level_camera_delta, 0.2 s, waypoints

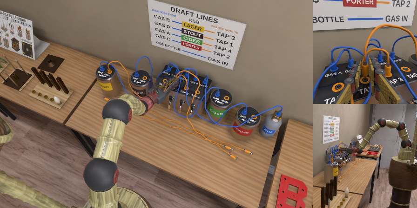R 37 1212 907, 69 12 72, 72 -1 -69, 17. Base. Camera 2242, -5 85 53, 100 6 0

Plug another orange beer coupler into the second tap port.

R499504501499500500483 B500500500
